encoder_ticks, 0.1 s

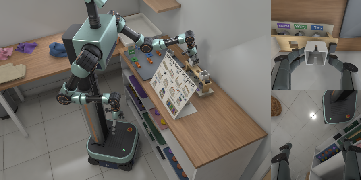R joints -40 8 135 0 -95 -80, 206 -280 40, 0 -11 -99, 9 99 -11, 126, tips 0 -75 146, 12 74 147, -12 74 147. L joints 42 7 69 -1 -97 -63, 665 329 179, 23 13 -96, -52 85 0, 47, tips 0 32 145, 12 -32 146, -12 -32 146. Torso joints 830. Base. Camera 600 -1161 1315, -19 68 -71, 97 22 -6
1589,2138,3585,2044,970,1139,126,0,-75,146,12,74,147,-12,74,147,2525,2132,2828,2034,944,1328,47,0,32,145,12,-32,146,-12,-32,146,830,0,0,2048

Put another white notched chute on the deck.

1589,2138,3585,2044,970,1139,126,0,-75,146,12,74,147,-12,74,147,2521,2132,2824,2034,953,1329,32,0,14,141,12,-18,143,-12,-18,143,830,0,0,2048
